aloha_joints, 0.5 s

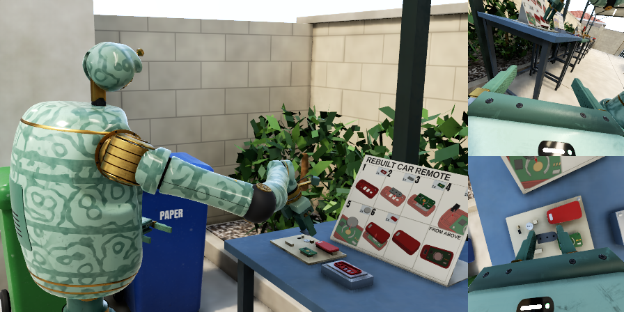R joints 72 26 -71 80 71 -91 -97, 638 -156 948, 49 -3 -87, -7 -100 0, 41. L joints -18 42 -1 84 -57 76 -143, 334 304 834, 51 -86 -7, -86 -51 -1, 110. Torso joints 353. Base. Camera -300 -1354 1476, 48 85 -20, 87 -49 1
[-0.316, 0.728, -0.024, 1.470, -1.002, 1.322, -2.491, 1.00, 1.262, 0.451, -1.243, 1.395, 1.238, -1.589, -1.695, 0.37, 0.353, 0.000, 0.000, 0.000]

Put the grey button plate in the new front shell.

[-0.316, 0.727, -0.024, 1.470, -1.002, 1.321, -2.491, 1.00, 1.227, 0.729, -1.172, 1.526, 1.322, -1.510, -1.903, 0.37, 0.353, 0.000, 0.000, 0.000]
